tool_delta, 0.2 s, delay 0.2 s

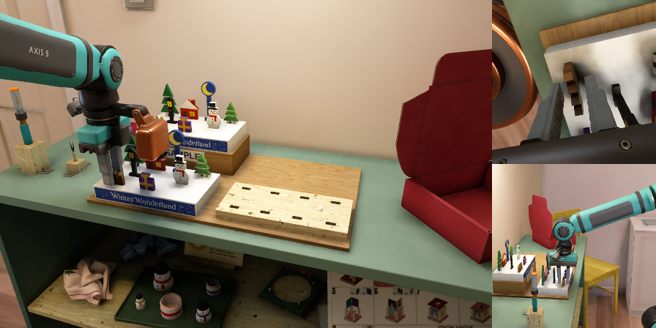R -280 393 740, 0 100 0, 31 0 95, 24. Camera 454, 0 45 90, 100 1 0

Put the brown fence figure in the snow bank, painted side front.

R495492457488487477500
